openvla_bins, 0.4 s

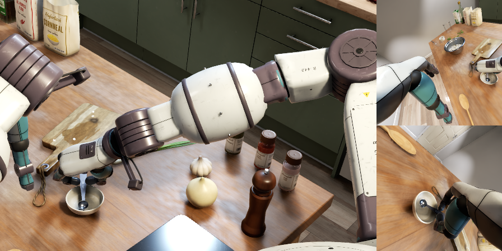R -244 128 1287, -14 47 87, -99 -7 -13, 2, tips 24 41 133, 27 71 135, 9 55 81. L -311 54 927, -10 81 58, 74 45 -50, 119, tips 22 14 152, 30 -130 154, 6 -130 154. Camera 904, 10 -81 -58

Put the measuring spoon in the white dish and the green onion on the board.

128 128 128 128 128 128 30 128 122 128 127 136 128 128 128 132 128 128 128 128 128 128 255 128 128 128 128 128 128 128 128 128
